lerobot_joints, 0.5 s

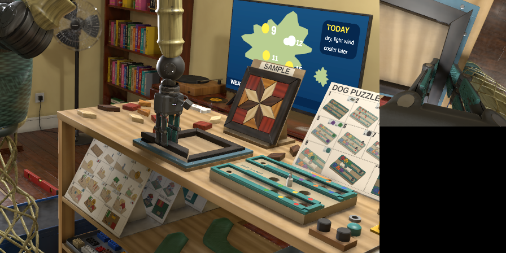R joints 144 18 -25 136 20 -4 49, 442 -438 962, 0 0 -100, -99 14 0, 29. Torso joints 745. Base. Camera -739 -1576 1486, 72 64 -28, 68 -73 7
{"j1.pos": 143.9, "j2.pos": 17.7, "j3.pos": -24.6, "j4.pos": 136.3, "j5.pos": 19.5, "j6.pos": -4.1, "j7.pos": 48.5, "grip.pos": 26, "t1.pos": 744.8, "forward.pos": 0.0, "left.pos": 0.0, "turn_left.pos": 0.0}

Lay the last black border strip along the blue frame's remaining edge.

{"j1.pos": 141.7, "j2.pos": 19.3, "j3.pos": -23.6, "j4.pos": 135.7, "j5.pos": 19.5, "j6.pos": -2.0, "j7.pos": 48.3, "grip.pos": 1, "t1.pos": 744.8, "forward.pos": 0.1, "left.pos": 0.0, "turn_left.pos": 0.0}
